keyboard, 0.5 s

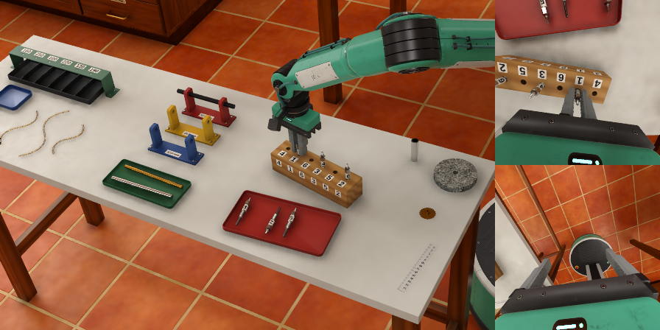R 294 1131 1857, 0 100 0, 65 0 76, 110. L -30 1325 1477, 0 100 -1, -74 1 67, 12. Camera 1398, -8 68 73, 99 12 0

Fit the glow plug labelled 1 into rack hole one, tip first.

L> z12
